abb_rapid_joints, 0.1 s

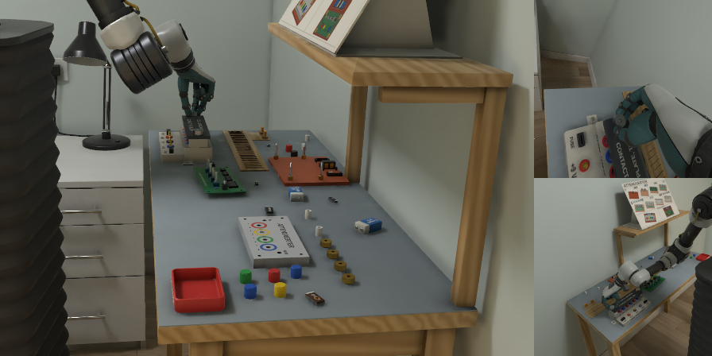R joints -15 33 110 5 -66 48, 375 -420 80, 0 0 -100, 85 -53 0, 16, tips 14 31 124, 24 62 125, 6 62 125, -10 40 65, -21 39 58. Torso joints 448. Base. Camera -1394 -603 474, 95 -1 -31, 0 -100 4
MoveAbsJ [-14.7,32.6,109.7,4.7,-65.6,47.9], vmax, fine, tool0;
g_MoveTo 16.2;
Set_thumb [14.2,30.9,124.0];
Set_index [23.5,62.5,125.2];
Set_middle [6.1,61.7,124.7];
Set_ring [-10.1,40.0,64.5];
Set_little [-21.3,39.2,57.8];
Set_torso [447.8];
Set_base [0.0,0.0,0.0];

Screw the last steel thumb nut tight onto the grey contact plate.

MoveAbsJ [-10.7,26.7,107.8,-3.9,-73.3,56.2], vmax, fine, tool0;
g_MoveTo 0.5;
Set_thumb [18.5,59.5,112.2];
Set_index [21.6,49.3,120.2];
Set_middle [5.3,49.8,118.9];
Set_ring [-10.1,40.0,61.5];
Set_little [-20.1,39.2,55.9];
Set_base [0.1,0.2,0.0];
